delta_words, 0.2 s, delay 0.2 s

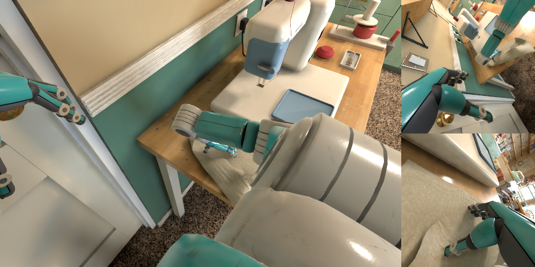R 54 486 318, 2 100 0, 100 -2 7, 63, tips 10 -8 81, 14 70 82, 2 70 83, -8 70 80, -19 68 67. L -134 147 98, 0 100 0, -34 0 -94, 63, tips 10 8 81, 14 -69 82, 3 -70 83, -8 -70 80, -19 -69 68. Head -55 52. Camera 1256, 0 79 61, 100 0 0

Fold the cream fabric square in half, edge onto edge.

R left 6 down 1 away 12 ccw 8t501501500m500500500r500500500l500500500 L right 0 E500499
